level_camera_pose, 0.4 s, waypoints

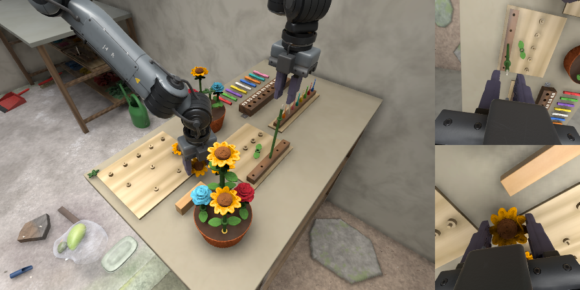R -66 547 456, -6 100 4, -89 -3 -46, 55. L 163 340 509, -2 100 -2, -75 0 66, 24. Base. Camera 601, -1 71 70, 100 2 0
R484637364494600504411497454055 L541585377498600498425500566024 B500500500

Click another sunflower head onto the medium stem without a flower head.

R488611379520598504438516423046
